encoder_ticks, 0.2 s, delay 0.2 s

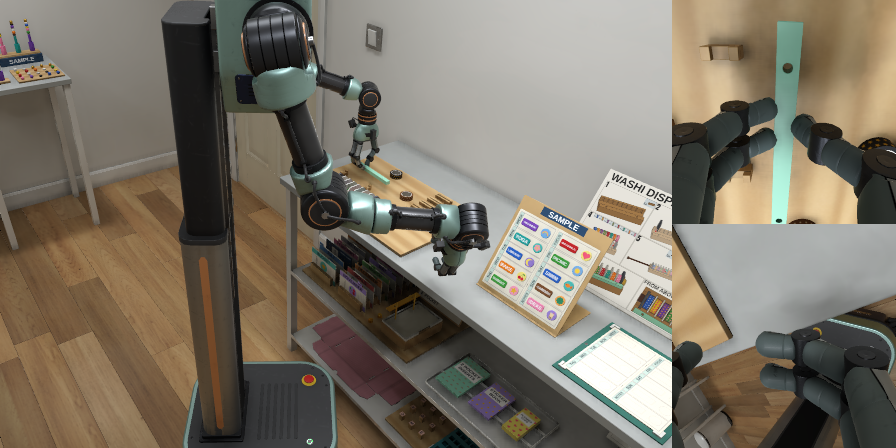R joints 11 -4 74 28 -88 82, 458 -84 86, -6 53 -85, 10 -84 -53, 41, tips 0 -66 146, 12 -8 133, -12 -8 133. L joints -17 44 87 44 -71 -150, 324 492 64, 0 0 -100, 85 53 0, 9, tips 0 13 145, 12 -12 146, -12 -12 146. Torso joints 904. Base. Camera 113 -1221 943, 6 84 -55, 100 -5 4
2171,2005,2886,2369,1045,2986,41,0,-66,146,12,-8,133,-12,-8,133,1856,2543,3038,2549,1244,342,9,0,13,145,12,-12,146,-12,-12,146,904,0,0,2048

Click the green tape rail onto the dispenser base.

2172,2005,2884,2369,1045,2986,41,0,-66,146,12,-9,133,-12,-8,132,1708,2563,3298,2502,1193,548,0,0,-2,138,12,-1,142,-12,-1,142,904,0,0,2048
